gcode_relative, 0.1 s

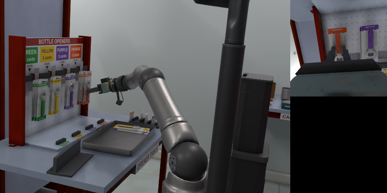R 670 -541 947, 95 1 -32, -1 100 0, 22. Base. Camera -153 1003 1279, 32 -93 -19, -94 -34 7

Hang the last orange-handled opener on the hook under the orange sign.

G91 G1 X3.3 Y0.0 Z-0.1 A0.0 B0.0 C0.0 S0.3
